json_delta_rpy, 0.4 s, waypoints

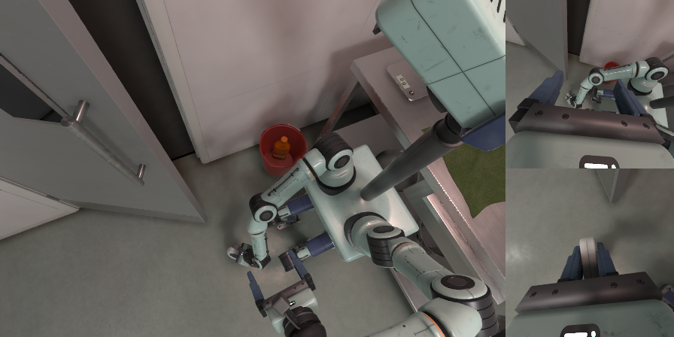R 366 -37 251, 43 -40 -81, -67 -74 0, 28. L 299 85 1013, -1 -79 -61, -99 -5 9, 94. Camera 366 63 1664, -17 -31 -93, -92 39 4

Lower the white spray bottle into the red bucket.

{"right": {"position": {"x": -13.4, "y": -39.3, "z": 84.1}, "rotation": {"roll": -0.2, "pitch": -0.3, "yaw": -8.8}, "grip": 0.00}, "left": {"position": {"x": -0.4, "y": 0.0, "z": 0.3}}}
